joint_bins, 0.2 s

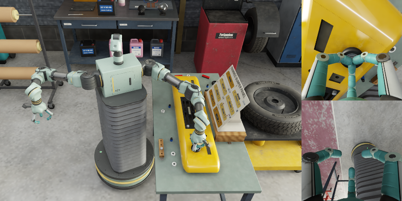R joints 99 137 -86 129 -135 128 -2, 61 -560 128, 0 0 -100, -61 79 0, 54, tips 0 -35 136, 30 17 136, -30 17 136. L joints 81 34 -78 61 -137 113 -63, 623 297 72, 0 -1 -100, 62 -79 0, 2, tips 0 12 125, 7 -3 123, -7 -3 123. Torso joints 322. Base. Camera 1491 -408 1382, -70 31 -65, 39 92 2

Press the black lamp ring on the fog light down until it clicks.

128 128 127 127 128 127 127 98 128 128 128 128 128 128 128 128 128 134 130 126 146 128 137 139 33 128 134 131 135 124 132 120 124 132 128 128 128 128
